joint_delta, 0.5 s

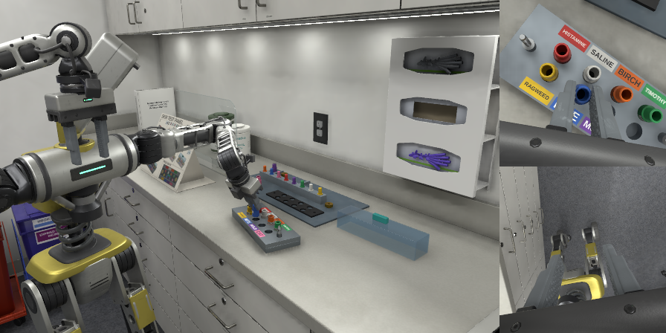R joints 151 27 -114 84 141 -105 52, 369 -135 406, 0 0 -100, 0 -100 0, 47. L joints 88 87 -94 132 63 -104 128, 311 430 84, 5 49 -87, 100 -10 0, 17. Torso joints 448. Base. Camera 1080 -510 610, -61 73 -31, 77 63 -4

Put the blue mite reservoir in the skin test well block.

L467495479493467536517483 B500500500
